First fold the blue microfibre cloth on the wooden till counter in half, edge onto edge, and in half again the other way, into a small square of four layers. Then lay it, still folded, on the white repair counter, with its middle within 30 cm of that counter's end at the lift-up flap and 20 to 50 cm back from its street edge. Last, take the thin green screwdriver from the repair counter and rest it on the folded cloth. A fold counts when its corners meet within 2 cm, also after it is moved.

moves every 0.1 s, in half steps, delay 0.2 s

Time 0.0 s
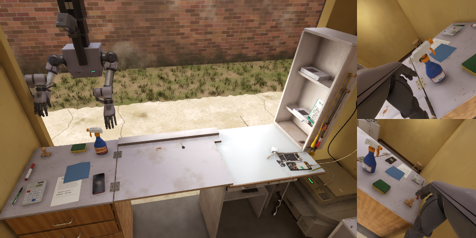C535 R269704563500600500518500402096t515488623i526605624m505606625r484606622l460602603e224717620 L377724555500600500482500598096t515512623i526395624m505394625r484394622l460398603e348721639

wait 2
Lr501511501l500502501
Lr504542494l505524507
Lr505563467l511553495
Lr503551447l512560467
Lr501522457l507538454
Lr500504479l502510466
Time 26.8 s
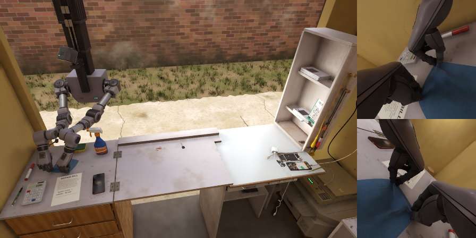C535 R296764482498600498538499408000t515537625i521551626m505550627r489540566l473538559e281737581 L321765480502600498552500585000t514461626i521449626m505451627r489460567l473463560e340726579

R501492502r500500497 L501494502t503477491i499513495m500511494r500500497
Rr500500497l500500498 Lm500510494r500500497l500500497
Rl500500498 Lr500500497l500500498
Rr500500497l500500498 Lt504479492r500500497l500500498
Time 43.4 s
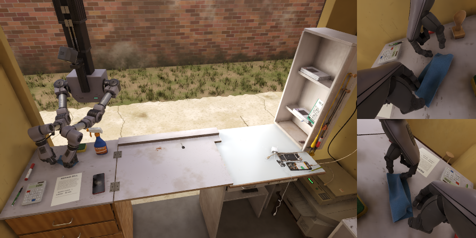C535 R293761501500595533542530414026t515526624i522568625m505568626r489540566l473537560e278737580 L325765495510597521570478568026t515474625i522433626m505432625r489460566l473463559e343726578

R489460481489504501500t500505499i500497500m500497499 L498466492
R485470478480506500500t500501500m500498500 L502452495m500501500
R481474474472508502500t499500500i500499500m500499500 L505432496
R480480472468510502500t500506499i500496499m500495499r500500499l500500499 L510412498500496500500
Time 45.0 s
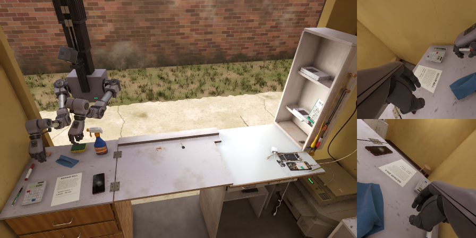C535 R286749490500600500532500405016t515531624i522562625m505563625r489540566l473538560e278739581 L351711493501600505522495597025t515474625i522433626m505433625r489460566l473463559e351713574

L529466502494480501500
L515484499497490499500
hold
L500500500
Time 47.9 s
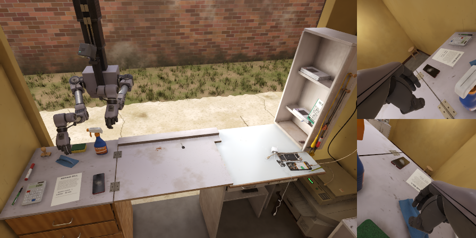C535 R316750509499600500527500404023t515528624i522566625m505566625r489540566l473538560e306740601 L394704520500600500499500600025t515474625i522433626m505433625r489460566l473463559e383711599

R439516480499536503500
R442516483501534502500
R455512487499528503500
R469508491499520503500
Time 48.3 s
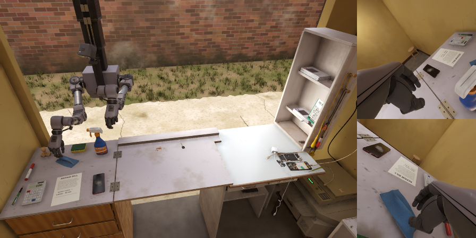C535 R302754504498600501497501400024t515527624i522566625m505566625r489540566l473538560e301742600 L394704520500600500499500600025t515474625i522433626m505433625r489460566l473463559e383711599

R483506496
R495502498500504500500
hold
hold
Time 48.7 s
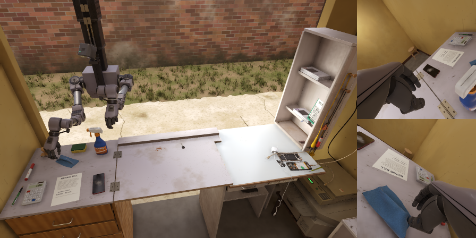C535 R297755503497600500488500401024t515527624i522566625m505566625r489540566l473538560e299742600 L394704520500600500499500600025t515474625i522433626m505433625r489460566l473463559e383711599

R502508489
R505516479
R506520476
R505520479
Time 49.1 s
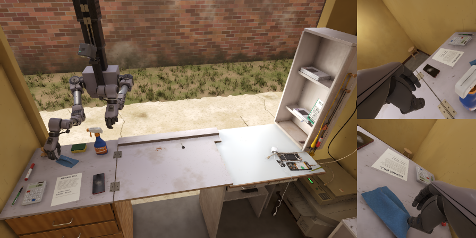C535 R298757501497600501488500401024t515527624i522566625m505566625r489540566l473538560e299740599 L394704520500600500499500600025t515474625i522433626m505433625r489460566l473463559e383711599

R505520490
R503518501
R504518509
R505514513
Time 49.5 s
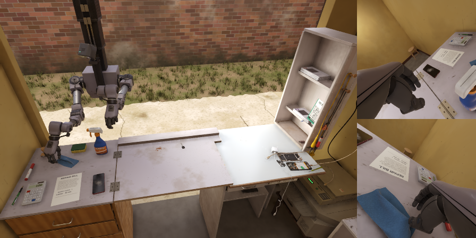C535 R299761499497600501488500401024t515527624i522566625m505566625r489540566l473538560e299740599 L394704520500600500499500600025t515474625i522433626m505433625r489460566l473463559e383711599

R506512515
R506510515
R506510515
R505508518
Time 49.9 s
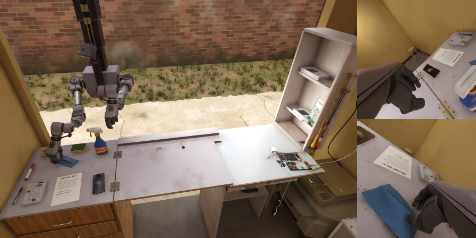C535 R300763501497600500488500401024t515527624i522566625m505566625r489540566l473538560e300743600 L394704520500600500499500600025t515474625i522433626m505433625r489460566l473463559e383711599

R505506518
R506506517
hold
R501500504
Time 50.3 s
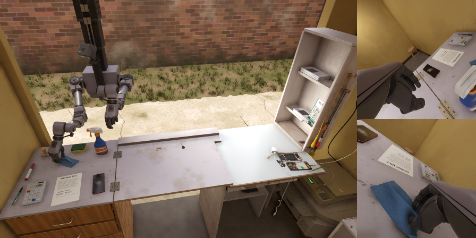C535 R301765505497600500488500401024t515527624i522566625m505566625r489540566l473538560e301746603 L394704520500600500499500600025t515474625i522433626m505433625r489460566l473463559e383711599

hold
R500500500
Rt500501500i500498500m500498500
R501500504t500505500i500495500m500495500
R500500506m500495500
R499502509
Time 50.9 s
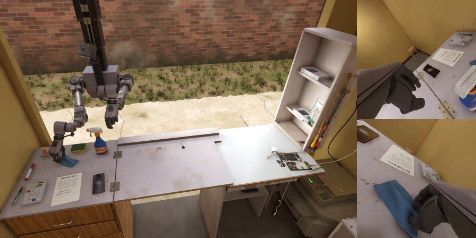C535 R301765505497600500488500401022t515528624i522565625m505565625r489540566l473538560e302748604 L394704520500600500499500600025t515474625i522433626m505433625r489460566l473463559e383711599

R499500509t500503499i500497499m500498499r500500499l500500499
R499500509t500499500i500499500m500499500
R501500508t500501500i500499500m500498500
R500500506t501507498i500496499m500496498r500501498l500500499
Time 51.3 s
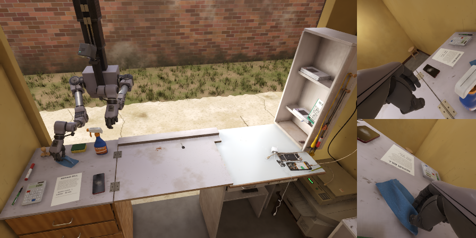C535 R301765507497600500488500401012t515533624i522560625m505561625r489540566l473538560e302749605 L394704520500600500499500600025t515474625i522433626m505433625r489460566l473463559e383711599

R500502506t502514496i499493498m500493497r500500497l500500497
R500504506t501511497r500500497
R501506504t500504499i500498499m500498500r500500497
R501506502t500499501i500499500r500500497l500500498
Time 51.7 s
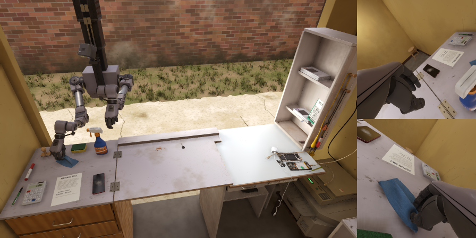C535 R301765508497600500488500401003t516539622i521557624m505557623r489540564l473538558e302750606 L394704520500600500499500600025t515474625i522433626m505433625r489460566l473463559e383711599

R500506500t500497501m500501501r500500497l500500498
Rt500496502i500501501m500501501r500501497l500500498
Ri500501501r500501499l500501499
Rt499497501m500501501r500501501
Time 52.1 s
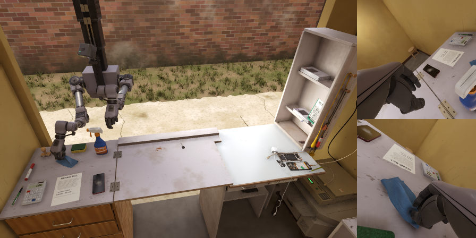C535 R302766509497600500488500401000t516541622i521555624m505555623r489540560l473538555e303751607 L394704520500600500499500600025t515474625i522433626m505433625r489460566l473463559e383711599

Rr500500502l500501501
Rr500500503l500500502
hold
Rr500499502l500499502
Rt500498501i500502501r500499502
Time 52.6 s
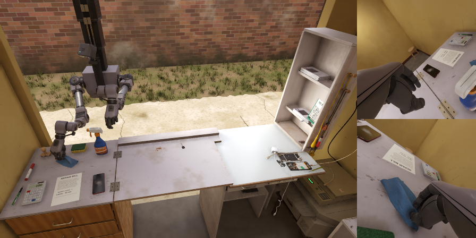C535 R302766509497600500488500401003t515537623i521555624m505556625r489541562l473538556e303751607 L394704519500600500499500600025t515474625i522433626m505433625r489460566l473463559e383711599

R499504498t500495501i500505501m500504501l500500502
Rt500489501i501512501m500511501r500500502l500500502
R499504496t500486501i502516501m500514501r500500503l500500502
R500506496t500486501i501515501m500513500
R500506494t500489500i501512500m500510500
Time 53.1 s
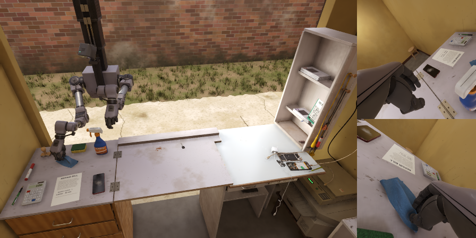C535 R301766508497600500488500401019t515530624i522563625m505565625r489540565l473538559e302750606 L394704519500600500499500600025t515474625i522433626m505433625r489460566l473463559e383711599

R498506494t500491500i501509500m500507500
R499506496t500493500
R499504496
R499504496t500499500i500504500
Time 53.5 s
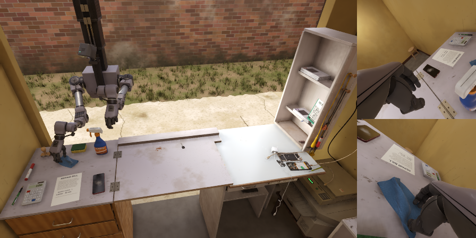C535 R301766507497600500488500401037t515521624i523573625m505574625r489540566l473538559e302749605 L394704519500600500499500600025t515474625i522433626m505433625r489460566l473463559e383711599

R499504496t500509499i500498500m500496499r500500498l500500499
R500504496t501517497i499494499m500492498r500500497l500500497
R500504494t501519496i499492499m500491498
R500504494i499493499r500500497
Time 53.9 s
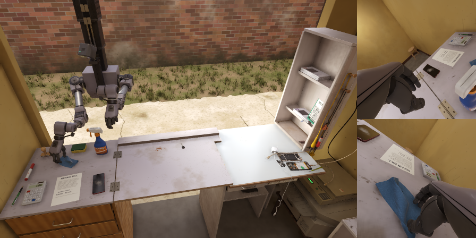C535 R301766506497600500488500401035t515523624i523574625m505573625r489540565l473538559e302749605 L394704520500600500499500600025t515474625i522433626m505433625r489460566l473463559e383711599

R499502496t500504500i500496500r500500497l500500498
R499502498t500497502i500499501m500500501l500500498
Rt499495502r500500497l500500498
Rt499495502l500501498
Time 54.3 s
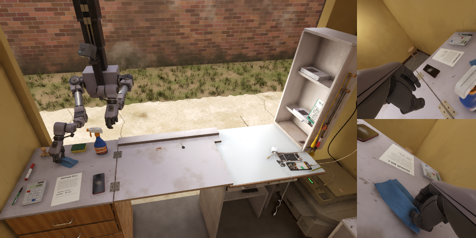C535 R301766505497600500488500401013t516538621i522566624m505566623r489540561l473538555e301748604 L394704520500600500499500600025t515474625i522433626m505433625r489460566l473463559e383711599

Rr500501498
Rt500497501m500500501r500501500l500501500
Rr500501502l500500502
Rr500500503
Rt500498501i500502501r500500503l500499502
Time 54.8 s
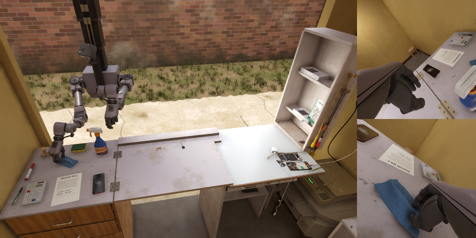C535 R301766505497600500488500401019t515533623i522566624m505567625r488541559l473539554e301747604 L394704520500600500499500600025t515474625i522433626m505433625r489460566l473463559e383711599

Rl500499502
R500504500502500499500t500498501r500499502
R500502500504500500500l500500502
R499502498506500500500i500501500r500500502
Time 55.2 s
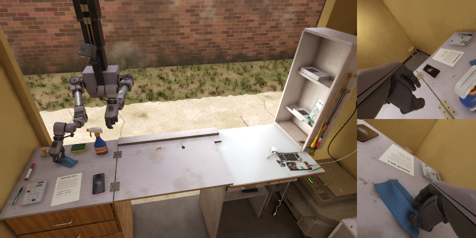C535 R301766505497600500488500401019t515532624i522566625m505567625r489541563l473538557e301747604 L394704520500600500499500600025t515474625i522433626m505433625r489460566l473463559e383711599

R499502498506500500500r500500501
hold
hold
hold
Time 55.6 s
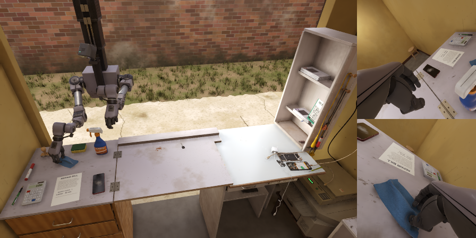C535 R301766504498600504488503401020t515530624i522565624m505567625r489540564l473538558e301745602 L394704519500600500499500600025t515474625i522433626m505433625r489460566l473463559e383711599

hold
Ri500501501r500500501l500500501
R500500500
R500498500
R500496500m500499500
R500492500
R500486500
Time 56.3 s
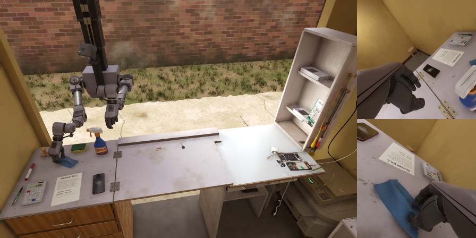C535 R301766504497600504488504401021t515530624i522566625m505566625r489540565l473538559e301745602 L394704520500600500499500600025t515474625i522433626m505433625r489460566l473463559e383711599

R500478500t500497500r500500501l500500501
R500474500t500493500i500504500m500504500
R499466498498500501500t500492500i501506500m500506500
R499460496496500500500
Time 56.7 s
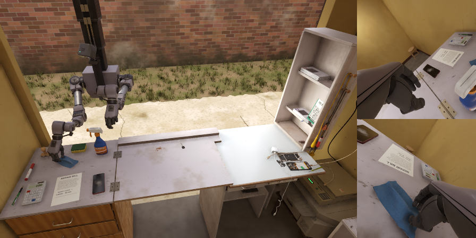C535 R301762504497600504488504401022t515529624i522566625m505566625r489540566l473538559e301744601 L394704520500600500499500600025t515474625i522433626m505433625r489460566l473463559e383711599

R498458494496500500500i500502500
R498462494496500500500
R499476496
hold
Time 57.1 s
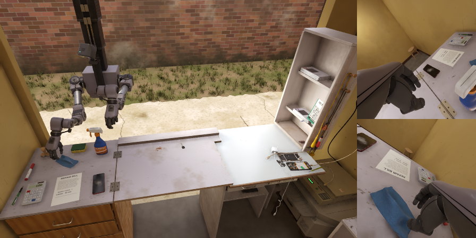C535 R300754504497600501488501401034t515522624i523572625m505572625r489540566l473538560e301741600 L394704520500600500499500600025t515474625i522433626m505433625r489460566l473463559e383711599

hold
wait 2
R501500502500494500500t500501500i500499500m500499500
R504500505500486500500
R505500507498476501500
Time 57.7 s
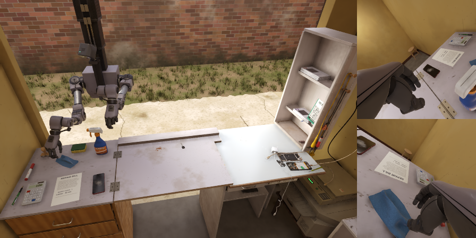C535 R300752503498600500488500401034t515522624i523572625m505572625r489540566l473538560e301740599 L394704520500600500499500600025t515474625i522433626m505433625r489460566l473463559e383711599

R505500507498468501500
R505498507500464500500
R507498508500464500500
R507498508500464500500
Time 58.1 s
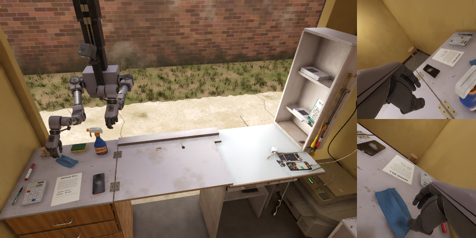C535 R301753504497600499503499400033t515523624i523571625m505571625r489540566l473538560e300742600 L394704520500600500499500600025t515474625i522433626m505433625r489460566l473463559e383711599

R508500510500464500500
R507498508500464500500
R507498508502464499500
R507498508501464497500
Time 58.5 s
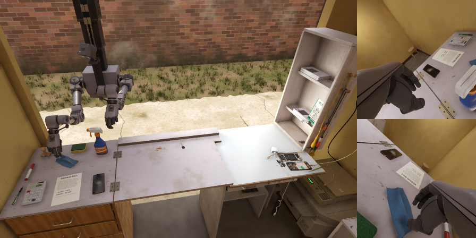C535 R303752506497600498532499405033t515523624i523571625m505571625r489540566l473538560e296743599 L394704520500600500499500600025t515474625i522433626m505433625r489460566l473463559e383711599

R505498509499464498500
R505498509500464500500
R507498508500464500500
R507498508500464500500
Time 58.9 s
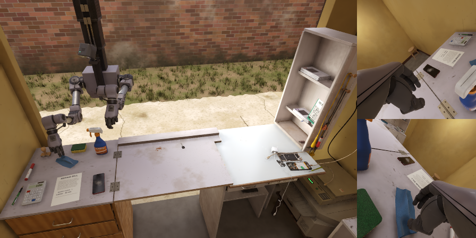C535 R304752508498600498555499417033t515523624i523571625m505571625r489540566l473538560e292741598 L394704520500600500499500600025t515474625i522433626m505433625r489460566l473463559e383711599

R507500508499464498500
R508500510499464498500
R505498509500464500500
R505498507500464500500
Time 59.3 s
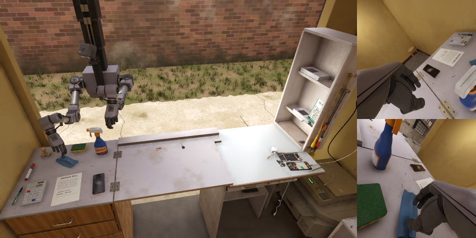C535 R306752510499600497575499434033t515523624i523571625m505571625r489540566l473538560e289739596 L394704520500600500499500600025t515474625i522433626m505433625r489460566l473463559e383711599

R507498506502468499500
R507500506502476499500
R504500505500484500500
R501500502500492500500
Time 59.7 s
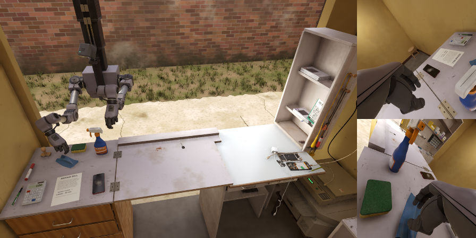C535 R307751511499600497588499452033t515523624i523571625m505571625r489540566l473538560e288736594 L394704520500600500499500600025t515474625i522433626m505433625r489460566l473463559e383711599

hold
hold
hold
B501500500
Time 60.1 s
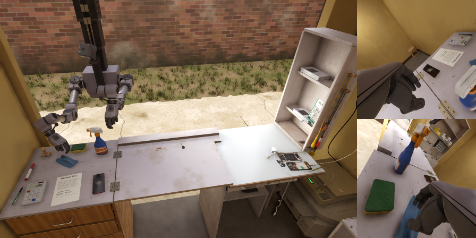C535 R308751512499600497591499459033t515523624i523571625m505571625r489540566l473538560e287734594 L394704520500600500499500600025t515474625i522433626m505433625r489460566l473463559e383711599

B509500500
B521501500
B529502500
B526503500
